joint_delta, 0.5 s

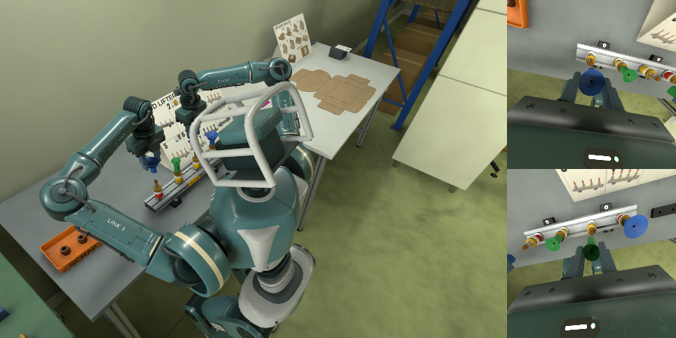R joints -43 145 61 101 -53 86 -127, 421 -157 1055, 0 0 -100, 3 -100 0, 27. L joints 114 21 -88 93 -67 99 -104, 417 41 1053, 0 0 -100, 2 -100 0, 40. Torso joints 310. Base. Camera -224 419 1734, 38 -60 -71, -80 -59 7

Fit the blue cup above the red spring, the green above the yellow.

R474493478535468453514498 L477511469536477456509499 B500500500
